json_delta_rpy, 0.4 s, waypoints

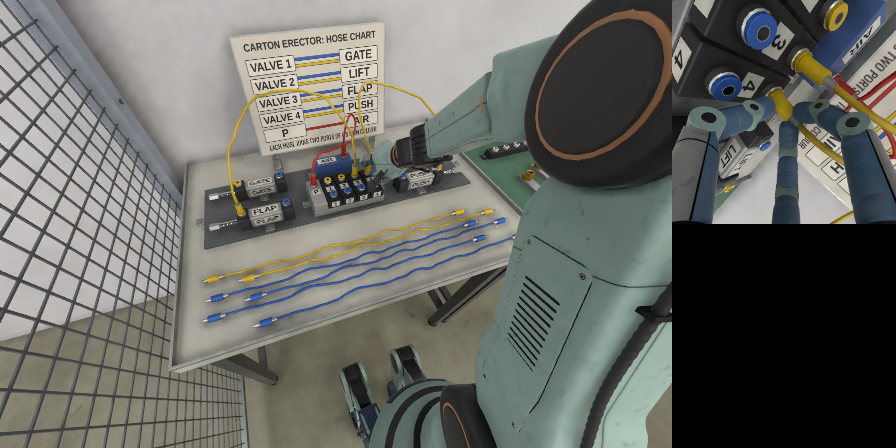R 556 -73 91, 69 12 -72, 70 13 70, 15, tips 0 -17 147, 10 11 146, -9 10 145. Base. Head -17 53. Camera 50 189 553, 58 -18 -80, -29 -96 0

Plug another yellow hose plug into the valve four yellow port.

{"arm": {"position": {"x": -1.7, "y": 0.1, "z": -15.7}, "rotation": {"roll": -0.1, "pitch": 1.1, "yaw": 0.0}, "grip": 0.02, "thumb": {"thumb_x": 0.0, "thumb_y": 0.3, "thumb_z": -0.1}, "index": {"index_x": -13.0, "index_y": -11.1, "index_z": -7.6}, "middle": {"middle_x": 13.9, "middle_y": -10.6, "middle_z": -7.9}}, "base": {"forward": 0.2, "left": 0.1, "turn_left": 0.0}}
